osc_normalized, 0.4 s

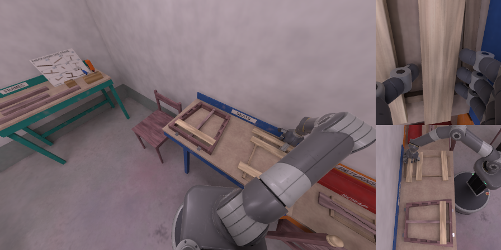R 555 -508 36, 15 -11 -98, 79 -58 19, 58, tips 0 -42 175, 30 39 178, 0 39 178, -30 40 178. Base. Camera 16 163 853, 63 5 -77, 8 -100 0

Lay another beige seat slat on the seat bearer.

[0.023, -0.014, -0.007, 0.101, 0.145, 0.037, 0.20, 0.000, 0.000, 0.000, 0.000, 0.010, -0.003, 0.000, 0.007, 0.000, 0.000, 0.008, 0.000, 0.000, 0.000, 0.000]
